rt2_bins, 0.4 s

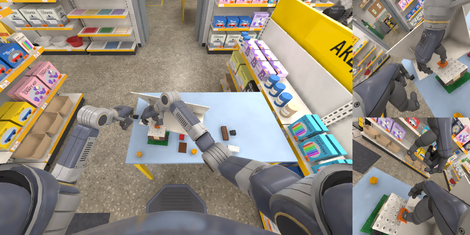R 481 138 894, 0 -1 -100, 17 99 -1, 45, tips 16 17 125, 24 77 125, 6 78 125, -10 40 66, -22 39 59. L 453 241 952, 1 0 -100, -98 19 -1, 24, tips 17 -20 107, 17 -74 108, 6 -44 74, -9 -41 66, -21 -39 60. Base. Head 0 56. Camera 105 2 1512, 56 0 -83, 0 -100 0

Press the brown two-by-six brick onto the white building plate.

0 127 128 136 128 128 128 130 127 127 127 128 128 128 128 128 128 128 128 128 128 128 128 128 128 128 128 128 128 192 128 128 128 128 128 128 128 128 128 128 128 128 128 128 128 128 128 128 128 128
